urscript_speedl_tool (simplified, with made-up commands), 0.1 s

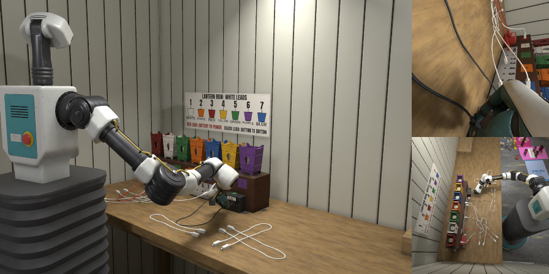R 77 492 1443, 43 77 47, -74 0 67, 2, tips 16 34 124, 16 56 126, 7 46 62, -10 43 56, -22 42 51. Base. Camera 530, 0 14 99, 100 0 0

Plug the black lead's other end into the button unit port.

speedl(in_tool([-0.016, -0.002, 0.003, 0.00, 0.00, 0.00]), a=5)
rq_move(254)
set_thumb([0.000, 0.000, 0.000])
set_index([0.000, 0.000, 0.000])
set_middle([0.000, 0.000, 0.000])
set_ring([0.000, 0.000, 0.000])
set_little([0.000, 0.000, 0.000])
set_base([0.000, 0.000, 0.00])
